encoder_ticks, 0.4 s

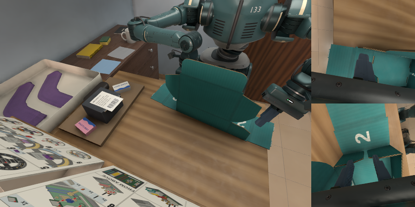R joints 87 37 -83 107 -93 95 -10, 434 -122 77, 4 0 -100, -99 16 -4, 43. L joints 81 51 -77 105 -97 69 -133, 520 164 92, 33 -34 -88, -17 -94 30, 0. Torso joints 360. Base. Camera 934 -7 526, -61 -32 -73, -41 91 -5
3035,2464,1108,3269,993,3133,1933,43,2970,2633,1173,3243,941,2834,529,0,360,0,0,2048

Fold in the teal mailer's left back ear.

3018,2463,1094,3259,982,3121,1927,45,2938,2544,1142,3156,865,2757,550,0,361,0,0,2048
